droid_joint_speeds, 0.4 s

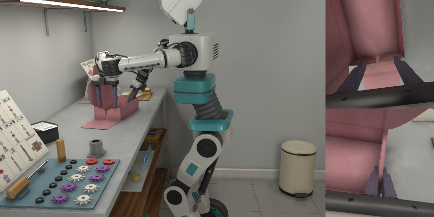R joints 89 33 -110 120 49 -75 98, 470 -113 33, 49 -1 -87, -2 -100 0, 9. L joints 83 32 -84 92 85 -93 -31, 485 135 81, -1 0 -100, -100 2 1, 78. Torso joints 335. Base. Camera -322 1683 512, 30 -92 -25, -95 -30 -3

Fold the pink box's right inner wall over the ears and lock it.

[0.24, 0.05, 0.10, 0.27, 0.26, -0.20, 0.05, 0.94, 0.00, 0.00, -0.02, 0.01, 0.00, 0.02, 0.01, 0.39, 0.006, 0.000, 0.000, 0.000]
